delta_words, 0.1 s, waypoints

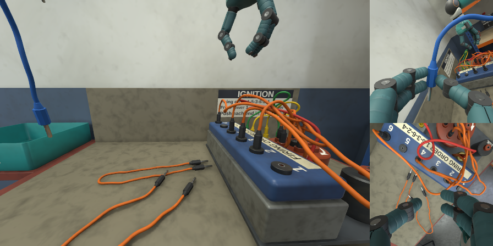R 126 -94 302, 0 100 0, 65 0 -76, 27, tips 0 -23 145, 12 22 147, -12 22 147. L -309 -229 303, 88 2 47, 36 63 -69, 9, tips 0 14 145, 12 -12 147, -12 -13 147. Base. Head -4 13. Camera 1071, 0 23 97, 100 0 0

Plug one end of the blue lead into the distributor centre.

R left 1 away 1 close 1t500500500i500500500m500500500 L left 1 tipleft 1 close 9t500486494i500511496m500511496 B501500500
